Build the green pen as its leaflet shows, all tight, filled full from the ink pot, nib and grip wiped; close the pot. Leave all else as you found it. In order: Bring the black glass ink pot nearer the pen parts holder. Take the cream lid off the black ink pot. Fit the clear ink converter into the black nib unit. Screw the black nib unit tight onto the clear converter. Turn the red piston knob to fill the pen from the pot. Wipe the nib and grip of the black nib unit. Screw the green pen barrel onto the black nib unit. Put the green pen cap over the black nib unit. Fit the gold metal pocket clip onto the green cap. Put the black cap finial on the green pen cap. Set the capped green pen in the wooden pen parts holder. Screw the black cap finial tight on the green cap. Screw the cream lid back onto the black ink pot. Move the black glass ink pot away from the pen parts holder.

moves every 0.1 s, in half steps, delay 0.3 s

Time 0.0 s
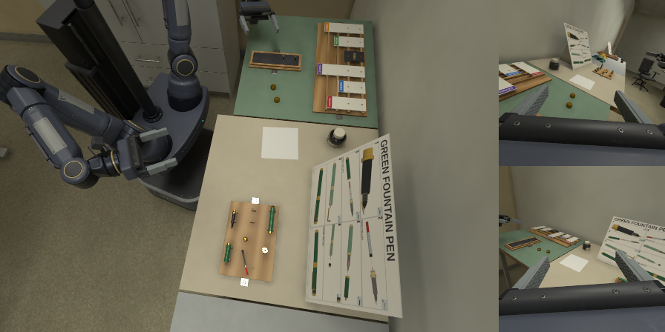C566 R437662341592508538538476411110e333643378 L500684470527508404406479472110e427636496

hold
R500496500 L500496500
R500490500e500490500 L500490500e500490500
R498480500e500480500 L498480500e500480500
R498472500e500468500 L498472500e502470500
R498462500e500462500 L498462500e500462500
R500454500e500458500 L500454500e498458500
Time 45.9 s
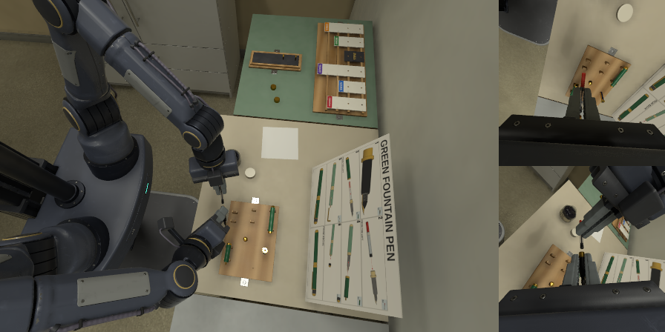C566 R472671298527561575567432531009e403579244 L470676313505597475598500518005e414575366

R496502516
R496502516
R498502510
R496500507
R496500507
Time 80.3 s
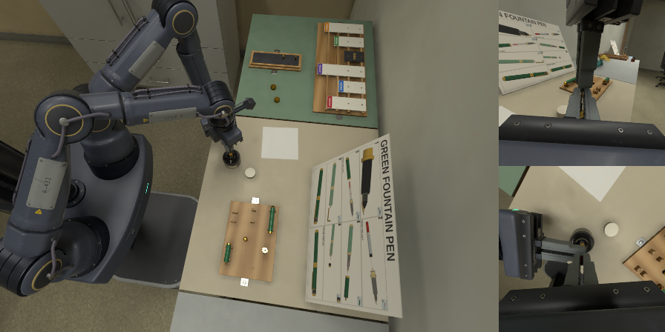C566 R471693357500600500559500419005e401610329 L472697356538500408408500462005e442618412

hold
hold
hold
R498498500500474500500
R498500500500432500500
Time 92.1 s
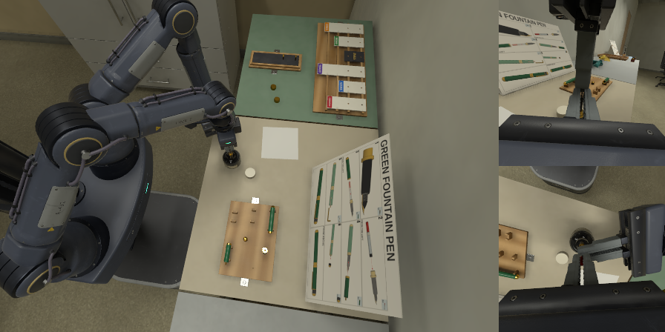C566 R471693357500600500487500599005e414601313 L472697356538500407407501462005e442618412

R497498497498612500500
R497498497500612500500
R497498497500614500500
R497498497500614500500
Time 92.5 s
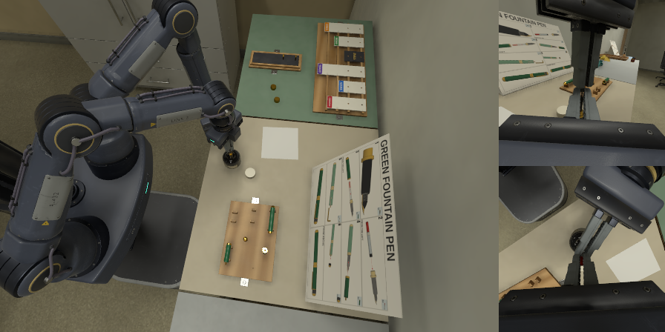C566 R471693357500600500564500577005e409603319 L472697356538500408408500462005e442619412

R497498497500614500500
R497498497500612500500
R497498497498612500500e481524528
R497498497498614500500
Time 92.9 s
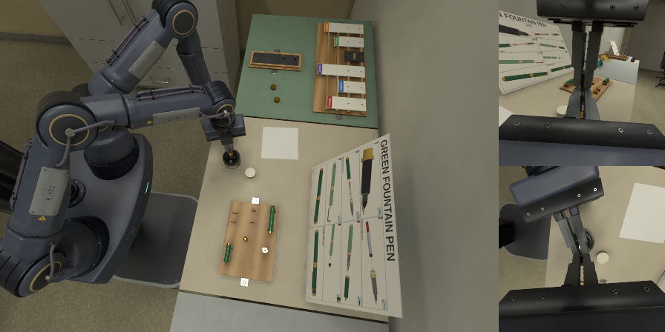C566 R471693357500600500600500506005e406605324 L472697356538500408408500462005e442618412

R496498499500590500500
R496498499500546500500
hold
hold
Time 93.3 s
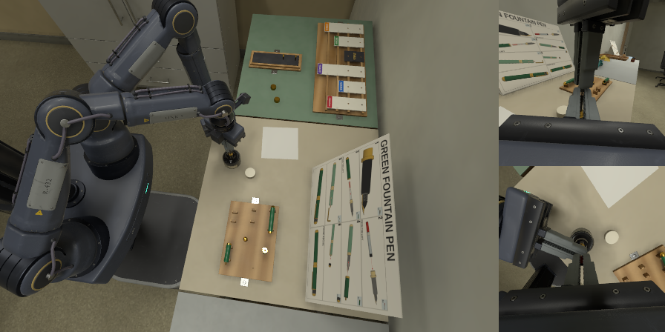C566 R471693357500600500567500425005e401610329 L472697356538500408408500462005e442618412

R497498497500500500509
hold
hold
hold
hold
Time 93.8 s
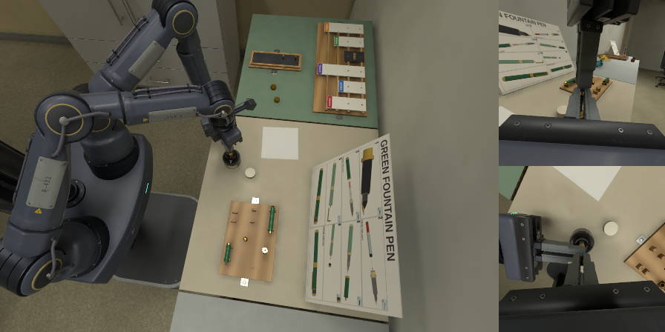C566 R471693357500600500557500418005e401610330 L472697356538500408408500462005e442618412

hold
R499498498500492500500
R499498498500454500500
R499498498500412500500
